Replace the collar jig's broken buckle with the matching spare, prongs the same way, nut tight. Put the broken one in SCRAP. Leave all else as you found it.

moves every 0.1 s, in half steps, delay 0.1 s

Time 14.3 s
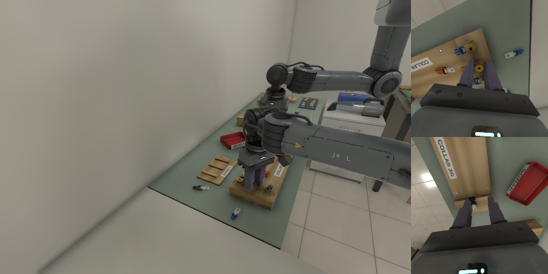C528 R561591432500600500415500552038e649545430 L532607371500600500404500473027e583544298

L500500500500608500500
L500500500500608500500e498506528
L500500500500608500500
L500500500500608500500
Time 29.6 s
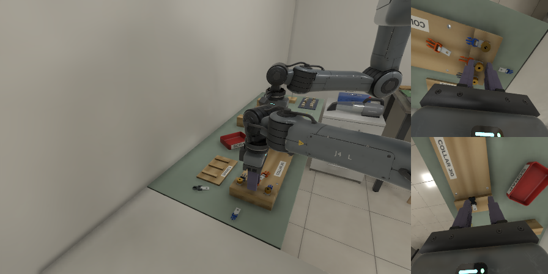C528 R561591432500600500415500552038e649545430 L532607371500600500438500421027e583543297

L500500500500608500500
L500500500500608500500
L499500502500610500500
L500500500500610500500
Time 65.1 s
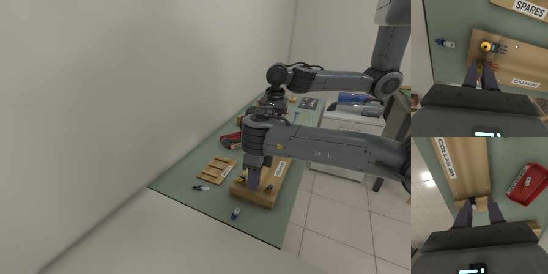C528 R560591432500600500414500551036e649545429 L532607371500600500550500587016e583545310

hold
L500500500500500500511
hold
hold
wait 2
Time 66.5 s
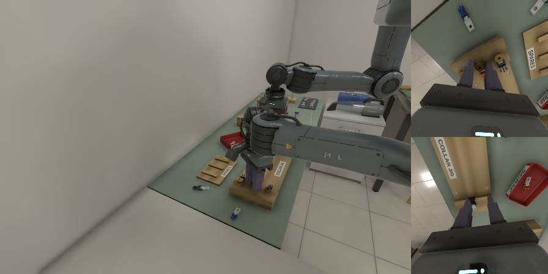C528 R560591432500600500414500551036e649545429 L532607371500600500447500585027e584544302

L500500500500392500500
L500500500500392500500
L498500499500392500500
L500500500500392500500
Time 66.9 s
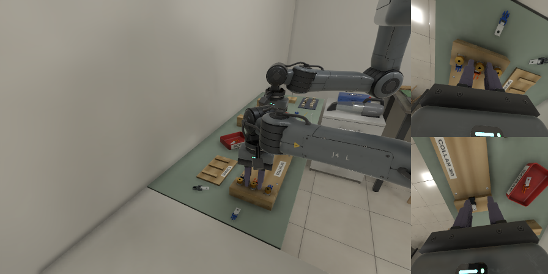C528 R560591432500600500414500551036e649545429 L531607371500600500402500518027e584544298

L500500500498392499500
L500500500498392499500
L499500502500392500500
L500500500500392500500
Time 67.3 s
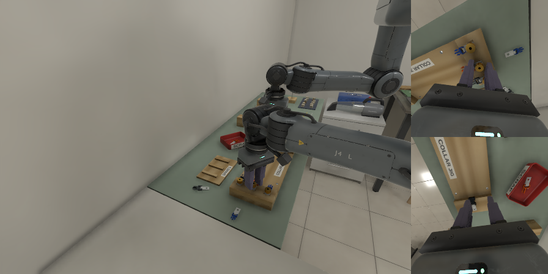C528 R560591432500600500414500551036e649545429 L532607371500600500421500439027e583543296

L500500500500390500500
L500500500500392500500
L500500500500392500500
L500500500498392499500
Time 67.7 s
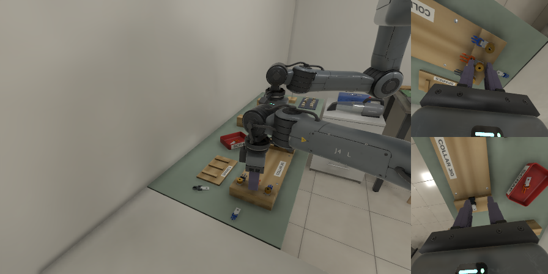C528 R560591432500600500414500551036e649545429 L532607371500600501493501400027e580544296

L498500499498392499500
L498500499500392500500
L501500498500392500500
L502500501500392500500
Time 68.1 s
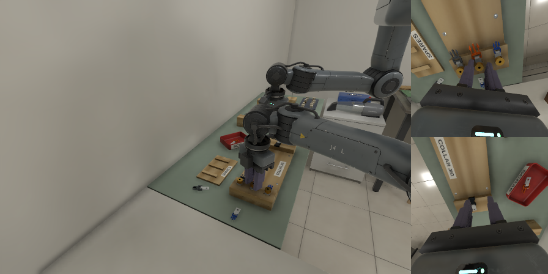C528 R560591432500600500414500551036e649545429 L532607370500600500569500428027e577544297

L499500502498392499500
L500500500498392499500
L500500500500392500500
L500500500500392500500e480504508
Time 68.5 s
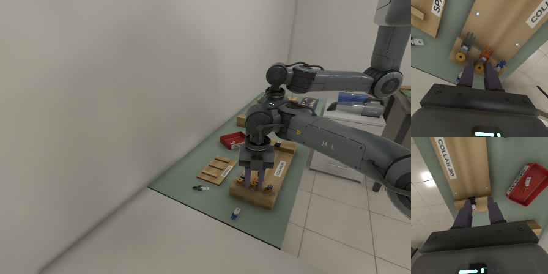C528 R560591432500600500414500551036e649545429 L531607371500600501600500503027e573545300

L500500500498392499500e487502501
L500500500498392499500e493500500
L500500500500392500500e493500503
L500500500500416500500e495500504
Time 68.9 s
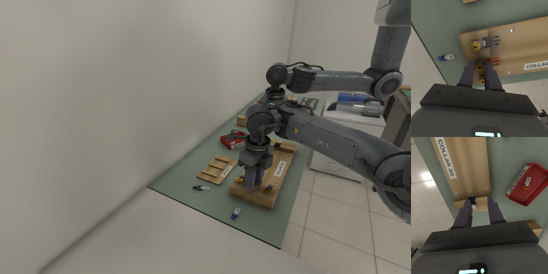C528 R560591432500600500414500551036e649545429 L532607371500600500565500576027e571546301

L500500500500460500500
hold
hold
L500500500500502500473
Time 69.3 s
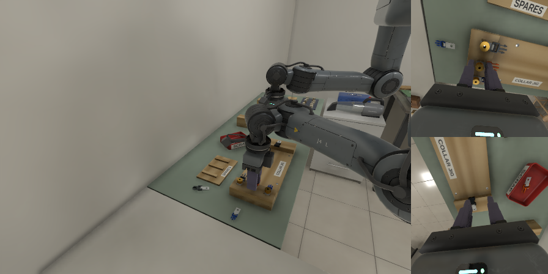C528 R560591432500600500414500551036e649545429 L532607371500600501550500587027e571546301

hold
hold
hold
hold
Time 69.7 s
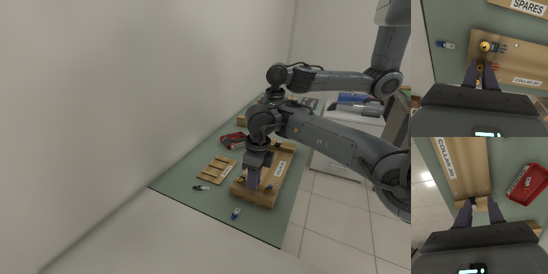C528 R560591432500600500414500551036e649545429 L531607371500600501551499586016e571546301

hold
L500500500500524500500
L500500500500568500500
L500500500500600500500
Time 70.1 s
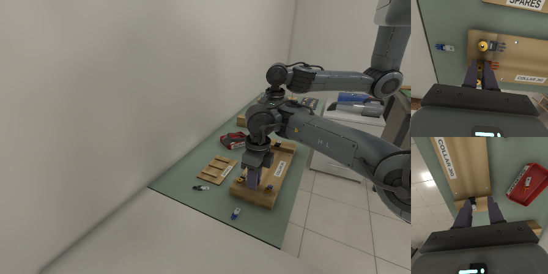C528 R560591432500600500414500551036e649545429 L531607371500600500570500572016e572545300

L500500500499608502500
L500500500500610500500
L500500500500610500500
L500500500500608500500
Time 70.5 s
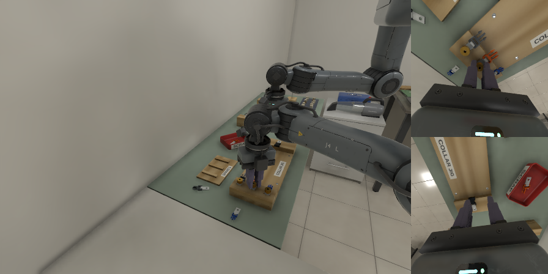C528 R560591432500600500414500551036e649545429 L531607371500600500600500495016e576545297

L500500500500608500500
L500500500500608500500
L500500500500608500500
L500500500502608501500
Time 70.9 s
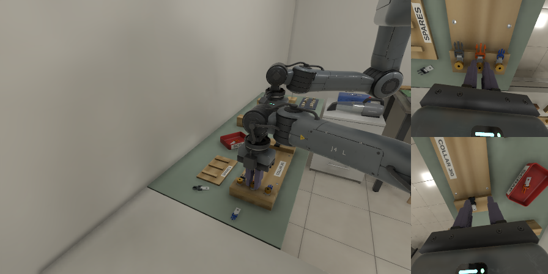C528 R560591432500600500414500551036e649545429 L531607371500600500564500423016e579544296

L500500500500608500500
L500500500500608500500
L500500500500608500500
L500500500500608500500
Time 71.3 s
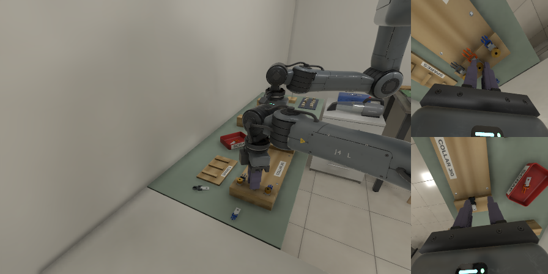C528 R560591432500600500414500551036e649545429 L531607371500600500486500401016e582543296

L500500500500608500500
L500500500500608500500
L500500500500608500500
L500500500500608500500
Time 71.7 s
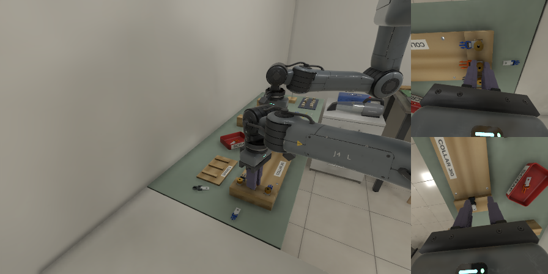C528 R560591432500600500414500551036e649545429 L531607371500600500417500445016e583544298

L500500500500608500500
L500500500500610500500
L500500500500608500500e499504523
L500500500502608501500
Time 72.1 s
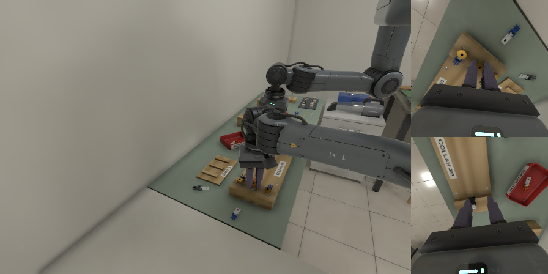C528 R560591432500600500414500551036e649545429 L532607371500600500403500525016e584544302

L500500500500608500500
L500500500500608500500
L500500500500608500500
L500500500500610500500
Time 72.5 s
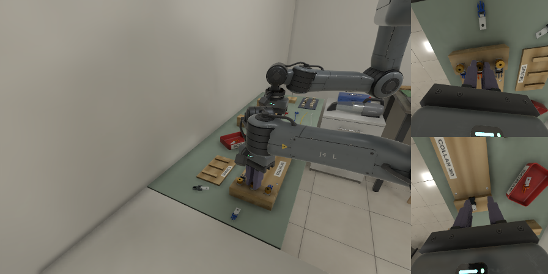C528 R560591432500600500414500551036e649545429 L532607371500600500453500589016e583545307

L500500500502608501500e495502511
L500500500502608501500e497500498
L500500500500610500500e498500496
L500500500500584500511
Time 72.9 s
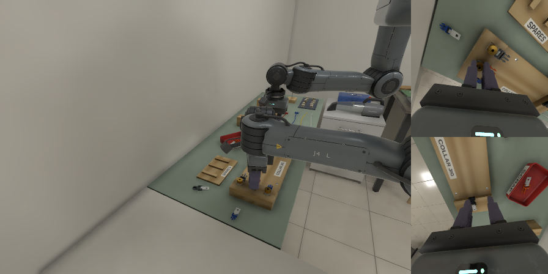C528 R560591432500600500414500551036e649545429 L532607371500600500535500594016e582545309

L500500500500538500500
hold
hold
L500500500500500500500
